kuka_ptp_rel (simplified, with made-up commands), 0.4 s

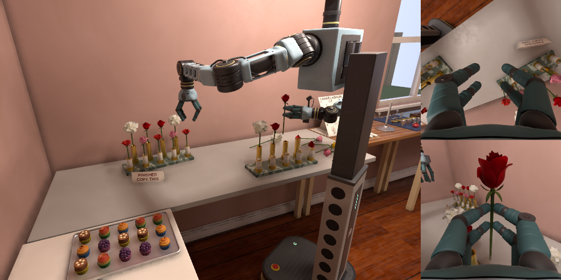R joints -33 48 -59 123 -113 -57 -155, 260 -92 1101, 95 31 -1, 31 -95 1, 1, tips 19 -7 131, 19 11 131, -19 10 131, -19 -8 131. L joints 53 64 -52 88 -106 93 55, 491 398 1135, 0 0 -100, 81 59 0, 35, tips 18 25 131, 19 -26 131, -19 -25 131, -19 26 131. Torso joints 930. Base. Camera -356 1134 1442, 65 -67 -35, -72 -69 -3

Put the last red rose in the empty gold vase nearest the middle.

R: PTP_REL {A1 -0.66, A2 -1.32, A3 -1.05, A4 -3.34, A5 -1.73, A6 -2.66, A7 1.88}
R: GRIP(0.0)
